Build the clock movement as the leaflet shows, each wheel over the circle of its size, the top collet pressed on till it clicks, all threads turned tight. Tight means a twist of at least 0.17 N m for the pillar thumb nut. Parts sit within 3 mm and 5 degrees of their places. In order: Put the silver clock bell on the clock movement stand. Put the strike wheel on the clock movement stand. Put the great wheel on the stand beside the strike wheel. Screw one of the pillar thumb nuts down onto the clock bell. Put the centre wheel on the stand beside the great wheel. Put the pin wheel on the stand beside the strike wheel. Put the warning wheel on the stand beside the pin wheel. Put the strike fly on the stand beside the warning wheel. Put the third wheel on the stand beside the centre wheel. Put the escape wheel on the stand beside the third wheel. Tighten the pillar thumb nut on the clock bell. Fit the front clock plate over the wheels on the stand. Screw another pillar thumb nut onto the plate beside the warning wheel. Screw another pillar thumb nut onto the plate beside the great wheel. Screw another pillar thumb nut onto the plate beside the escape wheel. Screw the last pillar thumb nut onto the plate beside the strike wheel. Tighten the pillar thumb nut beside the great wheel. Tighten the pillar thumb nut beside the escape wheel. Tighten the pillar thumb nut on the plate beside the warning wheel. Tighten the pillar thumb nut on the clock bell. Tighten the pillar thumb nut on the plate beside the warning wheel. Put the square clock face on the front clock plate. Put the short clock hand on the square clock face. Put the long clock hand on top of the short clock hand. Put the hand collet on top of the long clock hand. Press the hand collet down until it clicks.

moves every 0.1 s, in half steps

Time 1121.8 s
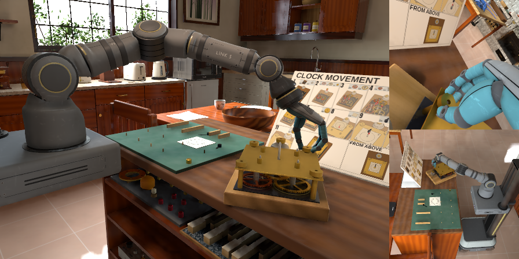C515 R572553419500600499591500459017t514525605i519555605m505554605e472491446

Rt501517494i500491498m500492497
Rt500506498i500497499m500497499
Rt500499500i500501500m500501500
Rt500499500i499501500
Rt500499500i499502500m500502500
Rt500498500i499502500m500502500
Rt500494500i500506500m500506500
hold
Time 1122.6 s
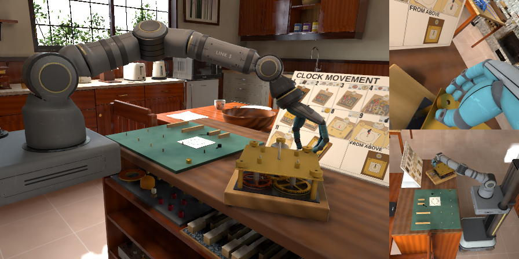C515 R572553419500600499591499459027t513520605i518560605m505559606e472491446

Ri501503500
Rt499498500i501500501
hold
Ri501499500
hold
hold
Rt500501500
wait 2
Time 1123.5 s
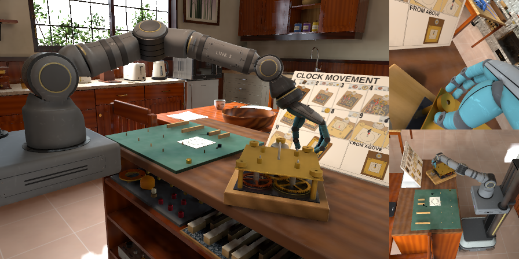C515 R572553419500600499591499459031t513518605i520561605m505561606e472491446

R500500500500486500500
R500500498502470500500
R500500498502452502500e505466462
R500498498500440500500
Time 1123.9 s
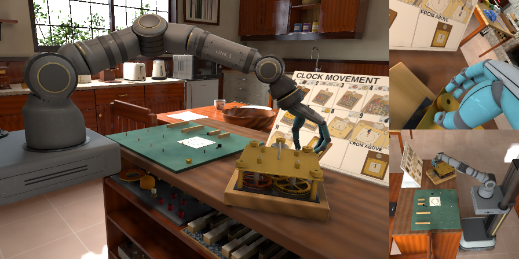C515 R572553418500600500597500475031t513518605i520561605m505561606e472488443

R500498500500434500500
R502498500500430500500
R502496500500428500500
R502496500502428500500
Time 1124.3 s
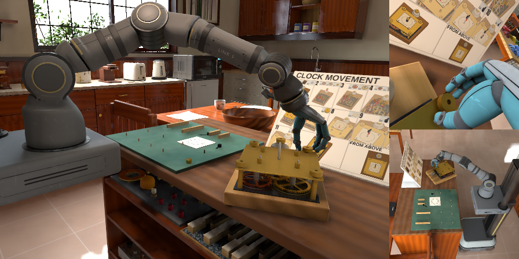C515 R572554418499600499599501512031t513518605i520561605m505561606e474483434

R500496500502428500500
R500496500502430500500
R500498500500436500500
R500500498500446498500
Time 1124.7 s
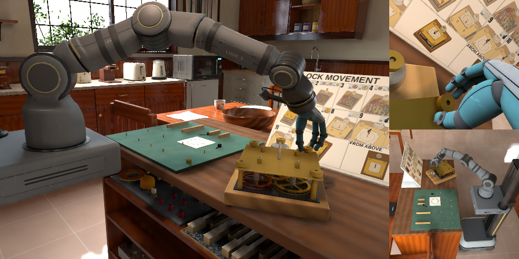C515 R572553418499600500590501544031t513518605i520561605m505561606e477484423

R500500498500464498500
hold
hold
hold
